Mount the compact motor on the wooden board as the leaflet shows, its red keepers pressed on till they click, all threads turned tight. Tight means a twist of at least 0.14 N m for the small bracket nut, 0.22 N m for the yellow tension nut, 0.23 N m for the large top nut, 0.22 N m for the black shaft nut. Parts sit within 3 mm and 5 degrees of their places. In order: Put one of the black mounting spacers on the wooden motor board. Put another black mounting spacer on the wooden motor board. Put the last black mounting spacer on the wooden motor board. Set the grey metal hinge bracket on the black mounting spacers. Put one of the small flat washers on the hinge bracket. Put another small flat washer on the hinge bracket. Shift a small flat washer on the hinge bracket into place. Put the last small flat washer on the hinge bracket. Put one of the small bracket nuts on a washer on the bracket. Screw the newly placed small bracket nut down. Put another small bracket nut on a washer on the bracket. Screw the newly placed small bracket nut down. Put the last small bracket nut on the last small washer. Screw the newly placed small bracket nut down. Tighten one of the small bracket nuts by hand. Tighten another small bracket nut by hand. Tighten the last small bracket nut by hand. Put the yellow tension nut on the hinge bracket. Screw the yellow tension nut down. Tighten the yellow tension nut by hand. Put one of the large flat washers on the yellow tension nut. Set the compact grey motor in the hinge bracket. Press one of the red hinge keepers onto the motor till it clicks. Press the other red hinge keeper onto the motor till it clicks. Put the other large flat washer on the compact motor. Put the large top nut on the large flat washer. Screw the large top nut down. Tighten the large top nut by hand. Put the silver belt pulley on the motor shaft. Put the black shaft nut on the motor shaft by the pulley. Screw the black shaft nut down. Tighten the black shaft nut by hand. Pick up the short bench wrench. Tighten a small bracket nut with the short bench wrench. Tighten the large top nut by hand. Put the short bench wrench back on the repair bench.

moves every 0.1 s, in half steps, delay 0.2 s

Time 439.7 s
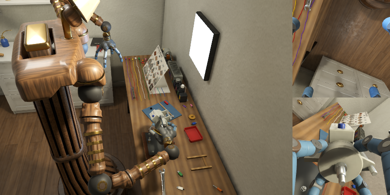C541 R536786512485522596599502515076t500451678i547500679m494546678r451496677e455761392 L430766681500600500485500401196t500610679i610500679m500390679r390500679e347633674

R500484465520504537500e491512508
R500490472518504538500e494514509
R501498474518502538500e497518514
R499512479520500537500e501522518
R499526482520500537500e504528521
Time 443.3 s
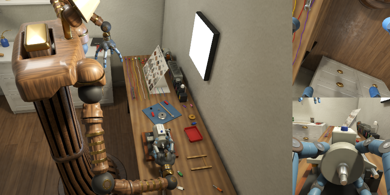C541 R537813500487495599574566513075t500456677i547504679m492552678r451501677e458770400 L430766681500600500485500401196t500610679i610500679m500390679r390500679e347633674

R500500500502496508500e508498502
R500502500501498509500e507498500
Re504498500
Re504498500
Ri443501464m502440464r557497465e504498500
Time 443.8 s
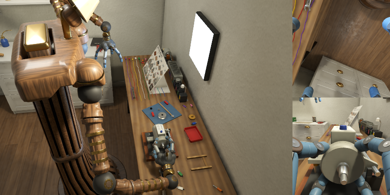C541 R537814500485497599572569513076t500456677i548500679m496551678r453502678e460769400 L430766681500600500485500401196t500610679i610500679m500390679r390500679e347633674

Re503498501
Re503498501
Re503498501
R500506500490498503500t500529486i454501476m502451477r546498477e503498501
Rt500510496i483500495m501482495r517499495
Rt500499500i500501501m499500500r499500500
Rt500499500i500501501m499501500
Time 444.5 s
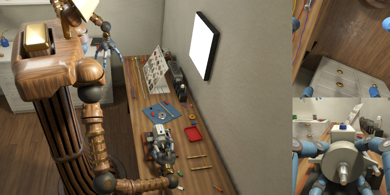C541 R537815500484500599572568512077t500455677i549500678m497552679r452502679e459769400 L430766681500600500485500401196t500610679i610500679m500390679r390500679e347633674

Rt500499500i501501500m500501500r499500499
Rt500499500i502500500m501501500r499499499
Rt500494500i507500500m502504500r496499499
Rt500491501m503506500r494498499
Rm505506499r493497499
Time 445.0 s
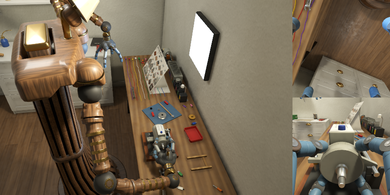C541 R537815500483501599571570511083t500452678i550500679m496554679r449503679e461769400 L430767682500600500485500401196t500610679i610500679m500390679r390500679e347633674

Rt500497501m506507500r492496500
R498504497m507507500r491495499
R499504487m507508501r490495500
R499504475m508509501r490494500
R499502468m508509501r490494499
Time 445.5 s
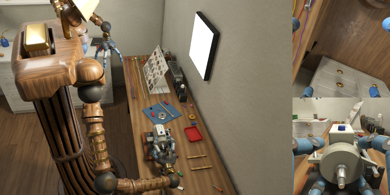C541 R537815500483501599571570511092t500444679i556500679m497556678r447503679e461768400 L430767682500600500485500401196t500610679i610500679m500390679r390500679e347633674

R500502465r490494500
R503502463m499499500r499500500
R505500462t500499500m496494500r504503500e506490491
R506500452m496493500r506503500e507486489
R508500444e508486490
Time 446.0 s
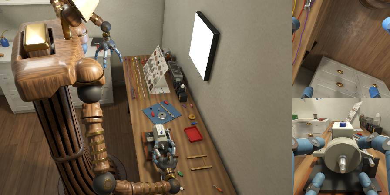C541 R538815490484501599571570511097t500444679i556500679m502561679r439498678e460767398 L430766681500600500485500401196t500610679i610500679m500390679r390500679e347633674

R507498449e508490493
R503498463e506492494
R500498481
hold
hold
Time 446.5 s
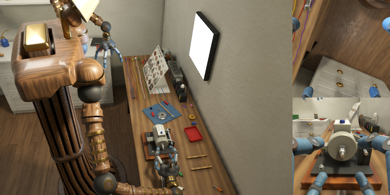C541 R540815479484501599571570511094t500443679i556500679m500557679r443499678e461764396 L430766681500600500485500401196t500610679i610500679m500390679r390500679e347633674

hold
hold
R498500501
R499502503
hold
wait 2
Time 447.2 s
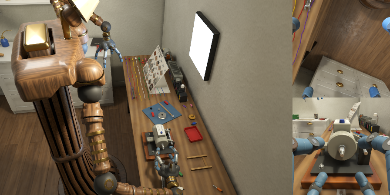C541 R540816480484501599571570511094t500443679i556500679m500557679r443499678e462764396 L430766681500600500485500401196t500610679i610500679m500390679r390500679e347633674

R499488498495500496500
R497476499490500492500
R497464499484500486500
R499452498481498481500
R499442498477496477500e489440455
R497438499474496476500e492430451
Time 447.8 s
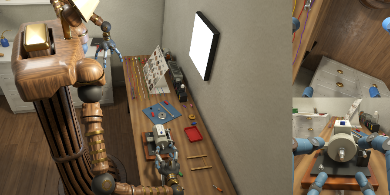C541 R540810480484511598576565505094t500443679i556500679m500557679r443500678e459758390 L430766681500600500485500401196t500610679i610500679m500390679r390500679e347633674

R497436499474496476500e494428455
R498436501474494476500
R498438501474492476500
R498440501474492476500
R495444508476492480500e514424473
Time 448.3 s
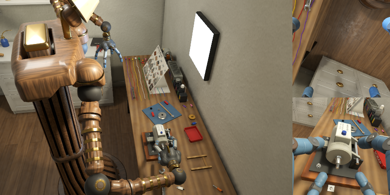C541 R540796480485535592588548496094t500443679i556500679m500557679r443500678e457742380 L430766681500600500485500401196t500610679i610500679m500390679r390500679e347633674

R495450515480492482500
R495464515484494486500
R496476512490496492500
R496488505495498496500
hold
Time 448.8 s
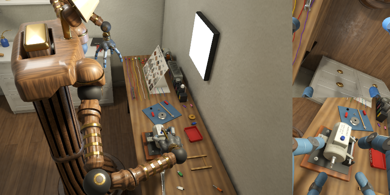C541 R540784482487557581595530494094t500443679i556500679m500557679r443500678e460724374 L430766681500600500485500401196t500610679i610500679m500390679r390500679e347633674

hold
hold
hold
R499500498
hold
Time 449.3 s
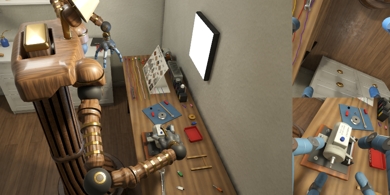C541 R540782482487559580596528494094t500443679i556500679m500557679r443500678e461722373 L430766681500600500485500401196t500610679i610500679m500390679r390500679e347633674

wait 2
Rt500498501i505500501m500502501r496500502
Rt500485504i520500502m500515504r477500504
Rt500469504i552500500m500534504r445500499
Rt500454499i575500484m500545499r428501485
Rt500467497i565500476m500537496r443501480
Rt500478496r471500485
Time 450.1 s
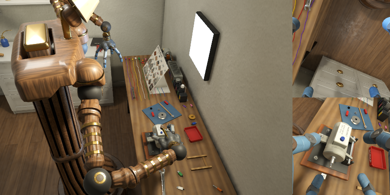C541 R540782482487559580596528494126t500427683i579500683m500573683r418499683e461722374 L430766681500600500485500401196t500610679i610500679m500390679r390500679e347633674

Ri515500489r484500488
Ri506500495r490500492
Rt500500499r493500494
Rt500501500
R495500508497498499500t500508500m500495500
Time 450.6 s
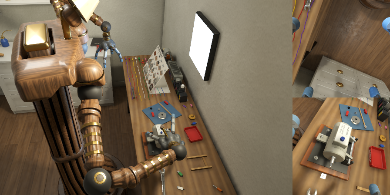C541 R540782482487559580596528494195t500389679i645500658m500609679r356500659e461722373 L430766681500600500485500401196t500610679i610500679m500390679r390500679e347633674

R490502522493498497500t500513500m500489499
R484508543490498495500m500489500
R476512564484496493500t500508499m500490499e540468501
R469516580480496491500t500506500m500489500e565450507
R466518591478496490500t500505500m500489500e588442517
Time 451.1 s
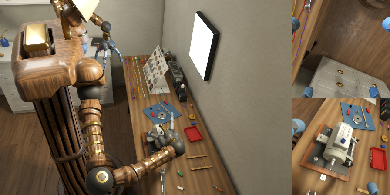C541 R538784489488564576597526494175t500403679i646500658m500598679r354500658e467718374 L430766681500600500485500401196t500610679i610500679m500390679r390500679e347633674

R465518596476494491500t500506500m500488500e606444529
R463518597476494491500t500507500m500488500
R463520597476494491500t500508500m500488500
R463520597476494491500t500508500m500488500
R466522598478494490500t500508500m500488500
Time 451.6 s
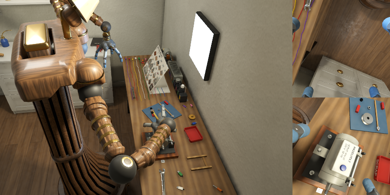C541 R529790514490580559598517495147t500413679i646500658m500580679r354500658e497704384 L430766682500600500485500401196t500610679i610500679m500390679r390500679e347633674

R466522598478494490500t500508500m500488500
R465522596477494493500t500508500m500488500e602568618
R468524597479494492500t500508500m500488500e575616620
R469526596479494492500t500509500m500488500e557634629
R471528595480494494500t500512500m500488500e542632643
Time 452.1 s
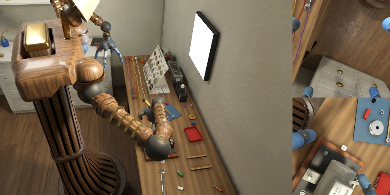C541 R520797540493592539600508499116t500426679i646500658m500562679r354500658e526716414 L430767682500600500485500401196t500610679i610500679m500390679r390500679e347633674

R474532595480494494500t500512500m500488497e525628649
R478538595480494494500t500512500m500488492e508620652
R488546589480494494500t500512500m500489490e504588645
R503556582481494495500t500512500m500489487e511544634
R518562576484494496500t500512495m500488491e512518617
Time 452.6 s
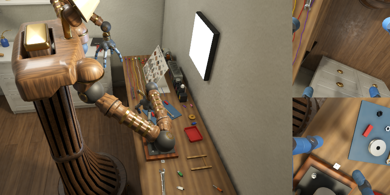C541 R514807567496598520600503504079t500444679i646500658m500542674r354500658e533748454 L430767682500600500485500401196t500610679i610500679m500390679r390500679e347633674

R532568567485494495500t500512490m500488495e502518604
R537568557486496497500t500511487m500490498
R535562546489496497500t500511489
R531548535493496497500t500510494m500496500
R523534523496498498500t500507497
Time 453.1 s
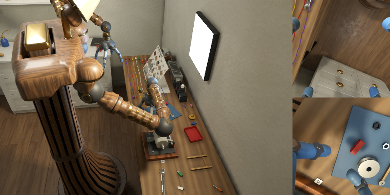C541 R520825586498600503600502508042t500464667i646500658m500525663r354500658e533752482 L430767682500600500485500401196t500610679i610500679m500390679r390500679e347633674

R516518511498500497500t500505499
R508506502t500504500
Rt500504500
Rt500498499m500497498
Rt500501497i495500504m500492495r505500504
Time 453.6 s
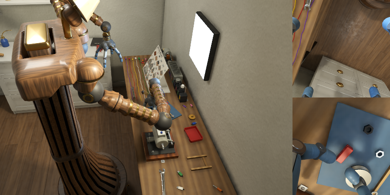C541 R525832591500600499600500510028t500475663i646500658m500523663r354500658e533752487 L430767682500600499485500401196t500610679i610500679m500390679r390500679e347633674

R500502500501498502500t500502500i500499500m500501500r500500499
R499506503501494502500i501500499r499500499
R498508504500488500500
R500512504502484499500
R500514504502486499500e502494511
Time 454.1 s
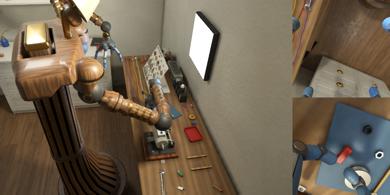C541 R525833591499600500599501513025t500477662i645500658m500522662r355500658e533752488 L430767682500600499485499401196t500610679i610500679m500390679r390500679e347633674

R499514503500490500500e502494511
R501514502
R499516498
R497512499
R499504498
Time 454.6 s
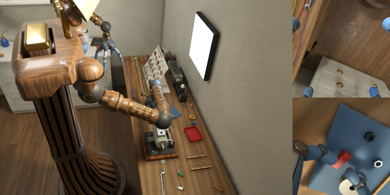C541 R525837593500600500598501522026t500477662i646500658m500523662r354500657e533752490 L430767682500600499485499401196t500610679i610500679m500390679r390500679e347633674

hold
Rt500502500m500498500
Rt500504500m500496500
Rt500504500m500496500
Rt500504500m500495500
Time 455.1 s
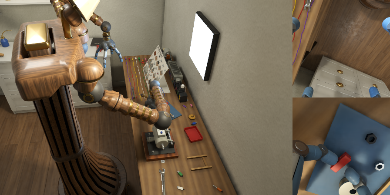C541 R525838593500600500598500522023t500479662i646500658m500521662r354500657e532753490 L430767682500600499485499401196t500610679i610500679m500390679r390500679e347633674

Rt500504500m500495500
Rt500504500m500495500
Rt500504500m500495500
Rt500504500m500495500
Rt500499500m499500500
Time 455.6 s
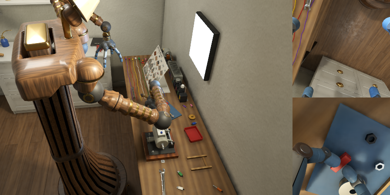C541 R525838593500600500598500522009t500485662i646500658m500514663r354500657e532753490 L430767682500600499485499401196t500610679i610500679m500390679r390500679e347633674

Rt500502498i499500501m500496496r502500502
Rt500505496i493500506m500492494r507500506
Rt500507495m500490492r508500506
Ri492500506m500490493r508500506
Ri492500506r508500506
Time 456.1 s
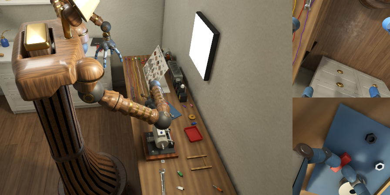C541 R525838593500600500598500522009t500485663i641500662m500514663r360500662e532753490 L430767682500600499485499401196t500610679i610500679m500390679r390500679e347633674

Ri492500506r508500505
Ri492500505r508500505
Ri492500505r508500505
Ri492500505r508500505
Ri492500505r508500505
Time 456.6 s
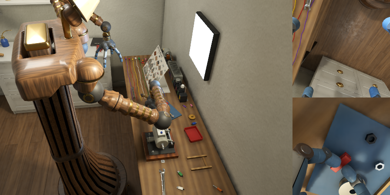C541 R525838593500600500598500522009t500485663i629500670m500514663r372500670e532753490 L430767682500600499485499401196t500610679i610500679m500390679r390500679e347633674

Ri492500504r509500504
Rr507500504
hold
R499490498i496500501r503500502
R499482498
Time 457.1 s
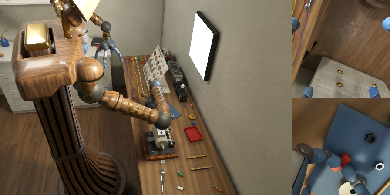C541 R525838593500600500598500522009t500485663i618500676m500514663r382500676e532752490 L430767682500600499485499401196t500610679i610500679m500390679r390500679e347633674

R498476497
R499474494500498500500
R504474484500490500500
R511474472501482502500e516478476
R518470456501474502500e521470461
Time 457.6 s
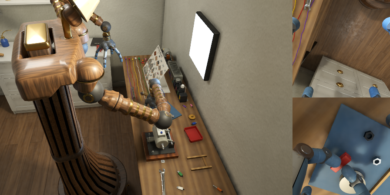C541 R525832592500600500597500525009t500485663i615500677m500514663r384500677e534750488 L430767682500600499485499401196t500610679i610500679m500390679r390500679e347633674

R522466444501468502500e520468453
R524464439499464503500e517466447
R524462439499464503500e517464450
R523462442499464503500e515462451
R523464442499464503500e512462451
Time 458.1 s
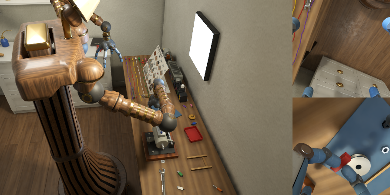C541 R531823578498600501585501553009t500485663i615500677m500514663r384500677e539741474 L430766682500600499485499401196t500610679i610500679m500390679r390500679e347633674

R525464441499464503500e510462452
R524464439499464503500e509462450
R522464440499464503500e507462449
R524464439501464502500e503460451
R523464442501464502500
